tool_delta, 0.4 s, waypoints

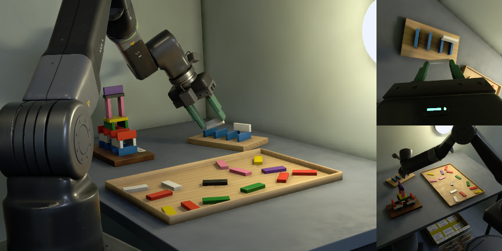R 43 314 1566, 48 85 19, 82 -37 -43, 51. Camera 1194, -1 20 98, 100 5 0

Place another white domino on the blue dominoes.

R567476529521522541494
